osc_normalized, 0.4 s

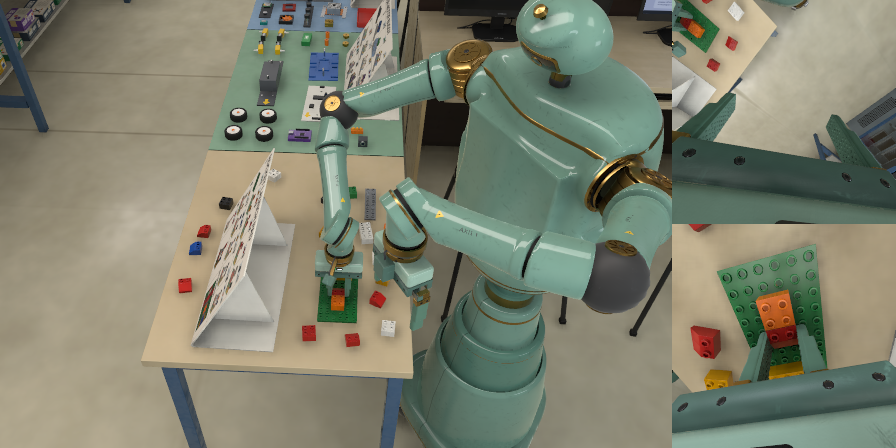R 401 -167 24, 1 0 -100, 87 -49 1, 31. L 450 149 375, 1 0 -100, 0 100 0, 110. Base. Camera 851 701 1213, -32 -64 -70, -89 45 0

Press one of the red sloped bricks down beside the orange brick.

[0.003, -0.008, 0.037, 0.000, 0.000, 0.000, 0.65, 0.000, 0.000, 0.000, 0.000, 0.000, 0.000, -1.00, 0.000, 0.000, 0.000]
